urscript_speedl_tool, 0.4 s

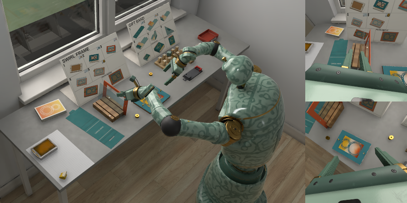R 205 1379 1565, -53 85 -2, -3 0 100, 110. L -49 1349 1365, -71 55 44, 65 25 72, 22. Base. Camera 1542, 7 71 70, 100 -9 0

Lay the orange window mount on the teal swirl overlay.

speedl(in_tool([0.000, 0.000, 0.000, 0.00, 0.00, 0.00]), a=5) # right
rq_move(0) # right
speedl(in_tool([-0.062, 0.105, -0.043, -0.21, -0.56, -0.21]), a=5) # left
rq_move(205) # left
set_base([0.000, 0.000, 0.000])
